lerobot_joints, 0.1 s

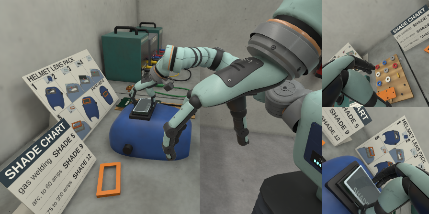R joints 75 93 -44 114 100 -107 92, 529 -393 164, -4 -17 -99, 94 -35 2, 49, tips 13 7 105, 18 68 106, 3 68 105. L joints 131 54 -67 98 131 -121 114, 496 53 337, 0 0 -100, -100 0 0, 81, tips 13 10 103, 18 -89 104, 3 -90 105. Torso joints 168. Base. Camera 598 237 497, -18 -86 -48, -98 19 3
{"right_j1.pos": 74.8, "right_j2.pos": 92.6, "right_j3.pos": -44.4, "right_j4.pos": 113.7, "right_j5.pos": 100.0, "right_j6.pos": -106.5, "right_j7.pos": 91.8, "right_grip.pos": 60, "right_thumb_x.pos": 12.8, "right_thumb_y.pos": 6.7, "right_thumb_z.pos": 104.7, "right_index_x.pos": 17.9, "right_index_y.pos": 67.9, "right_index_z.pos": 105.8, "right_middle_x.pos": 3.2, "right_middle_y.pos": 68.1, "right_middle_z.pos": 105.0, "left_j1.pos": 130.6, "left_j2.pos": 53.7, "left_j3.pos": -67.3, "left_j4.pos": 97.6, "left_j5.pos": 130.6, "left_j6.pos": -121.0, "left_j7.pos": 114.4, "left_grip.pos": 100, "left_thumb_x.pos": 12.7, "left_thumb_y.pos": 10.3, "left_thumb_z.pos": 103.3, "left_index_x.pos": 17.8, "left_index_y.pos": -89.1, "left_index_z.pos": 104.3, "left_middle_x.pos": 3.4, "left_middle_y.pos": -89.5, "left_middle_z.pos": 105.2, "t1.pos": 167.7, "forward.pos": 0.0, "left.pos": 0.0, "turn_left.pos": 0.0}

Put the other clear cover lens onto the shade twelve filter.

{"right_j1.pos": 74.4, "right_j2.pos": 92.4, "right_j3.pos": -44.6, "right_j4.pos": 113.8, "right_j5.pos": 99.6, "right_j6.pos": -106.1, "right_j7.pos": 92.0, "right_grip.pos": 57, "right_thumb_x.pos": 12.9, "right_thumb_y.pos": 7.9, "right_thumb_z.pos": 104.7, "right_index_x.pos": 17.8, "right_index_y.pos": 66.3, "right_index_z.pos": 105.8, "right_middle_x.pos": 3.2, "right_middle_y.pos": 67.9, "right_middle_z.pos": 105.8, "left_j1.pos": 130.6, "left_j2.pos": 53.8, "left_j3.pos": -67.3, "left_j4.pos": 97.7, "left_j5.pos": 130.7, "left_j6.pos": -121.0, "left_j7.pos": 114.5, "left_grip.pos": 100, "left_thumb_x.pos": 12.7, "left_thumb_y.pos": 10.3, "left_thumb_z.pos": 103.3, "left_index_x.pos": 17.8, "left_index_y.pos": -89.1, "left_index_z.pos": 104.3, "left_middle_x.pos": 3.4, "left_middle_y.pos": -89.5, "left_middle_z.pos": 105.2, "t1.pos": 167.7, "forward.pos": 0.0, "left.pos": 0.0, "turn_left.pos": 0.0}
